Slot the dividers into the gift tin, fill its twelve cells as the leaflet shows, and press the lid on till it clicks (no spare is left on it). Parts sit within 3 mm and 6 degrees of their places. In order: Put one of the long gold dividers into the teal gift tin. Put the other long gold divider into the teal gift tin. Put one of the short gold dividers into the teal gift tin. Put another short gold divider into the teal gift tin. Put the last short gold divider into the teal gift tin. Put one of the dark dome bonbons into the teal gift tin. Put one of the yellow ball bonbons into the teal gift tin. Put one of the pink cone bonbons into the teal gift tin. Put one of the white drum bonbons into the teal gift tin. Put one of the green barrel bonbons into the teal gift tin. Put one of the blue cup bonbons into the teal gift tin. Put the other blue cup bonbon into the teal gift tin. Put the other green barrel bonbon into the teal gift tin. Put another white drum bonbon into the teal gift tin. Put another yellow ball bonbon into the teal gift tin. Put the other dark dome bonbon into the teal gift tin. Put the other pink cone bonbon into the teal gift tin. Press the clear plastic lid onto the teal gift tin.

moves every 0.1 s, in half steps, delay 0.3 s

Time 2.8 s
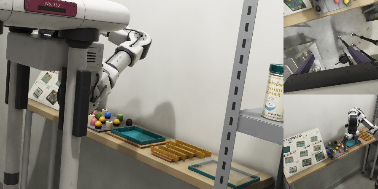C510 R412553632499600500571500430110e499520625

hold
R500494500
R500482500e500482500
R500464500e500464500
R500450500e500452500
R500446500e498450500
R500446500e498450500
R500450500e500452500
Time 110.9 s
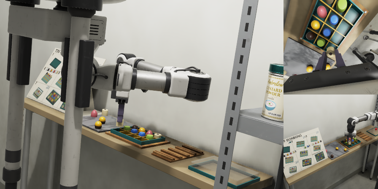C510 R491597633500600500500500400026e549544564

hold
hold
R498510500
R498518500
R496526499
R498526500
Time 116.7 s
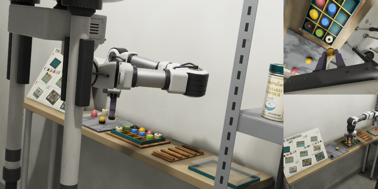C510 R488592631500600500500500400026e550542561

R549534466
R524536485
R509528495
hold
R500506500
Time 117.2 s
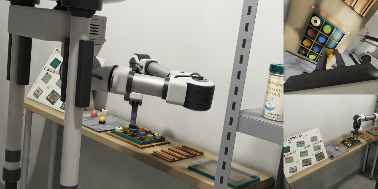C510 R506596618500600500500500400026e548547538

hold
R500500500
hold
R500504500
R502514500
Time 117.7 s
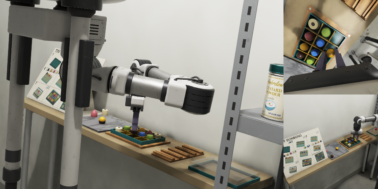C510 R506599618500600500500500400026e548548538

R502522500
R502524500
R500522500
R500516500
R500510500500500500510
R500504500500500500506
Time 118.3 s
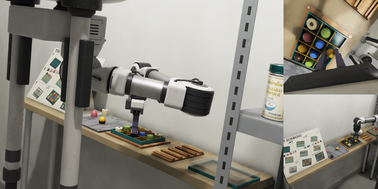C510 R507603618500600500500500400026e548550538

hold
hold
hold
hold
hold
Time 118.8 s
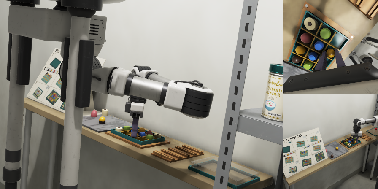C510 R507605618500600500500500400036e548551538

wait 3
R500486500
R498470502500502500500
R482452516500506500500
R459448533500512500505
R434464554500516500500
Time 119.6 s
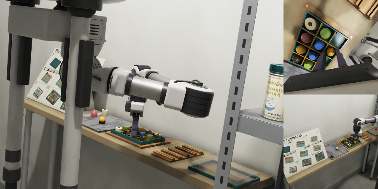C510 R507602618500600500499500400032e548549538

R419486566500520500500e505492628
R410498573500520500500
R407500574500520500500
R409502577500520500500
R409500575502520502500
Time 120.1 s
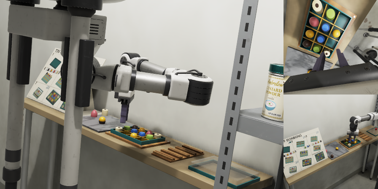C510 R490595631500600500485500401037e549545563

R409500575502520502500
R407500574502520500500
R407500576500520500500
R409500577502520500500e433498606
R412500573502520500500e431502596
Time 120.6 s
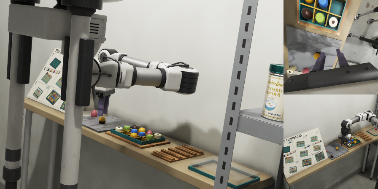C510 R468595650500600500468500405037e540542597

R416502569502520500500
R427504561500516500500
R443508549502512500500
R464514529502508500500
R482516516
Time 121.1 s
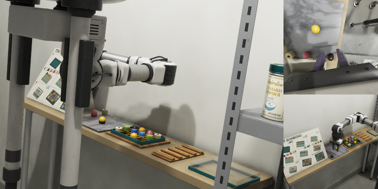C510 R446595668500600499453500412037e522542620

R495512505
hold
hold
hold
R498508500
